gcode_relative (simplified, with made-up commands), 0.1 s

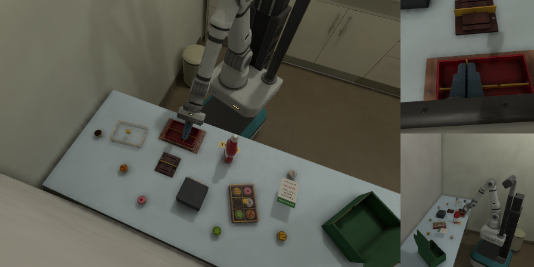R 525 66 735, 70 23 -68, 32 -95 0, 1. Base. Camera 841 390 1618, -37 -28 -88, -65 76 3

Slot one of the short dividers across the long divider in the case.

G91 G1 X0.2 Y0.0 Z-1.4 A0.0 B-0.3 C0.1 S0.2
